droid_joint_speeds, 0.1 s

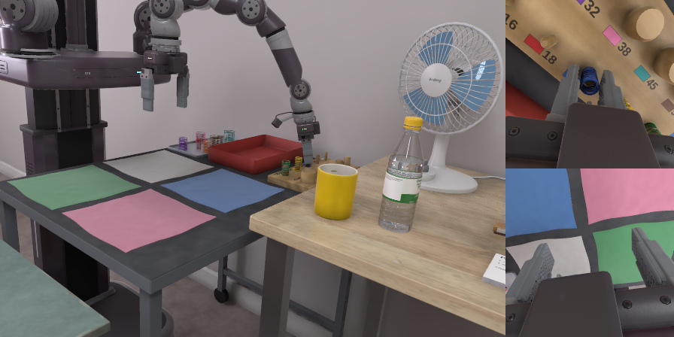R joints -31 16 26 109 0 29 31, 351 -12 245, 0 0 -100, 0 -100 0, 94. L joints 34 58 33 59 0 17 1, 482 470 51, 18 12 -98, 56 -83 0, 26. Torso joints 819. Base. Camera 1158 -701 421, -58 76 -30, 78 62 7

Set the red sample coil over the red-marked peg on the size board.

[0.00, 0.01, 0.00, -0.01, 0.00, 0.00, 0.00, 0.00, -0.02, -0.08, -0.01, 0.04, -0.02, 0.05, 0.04, 0.72, 0.000, 0.000, 0.000, 0.00]
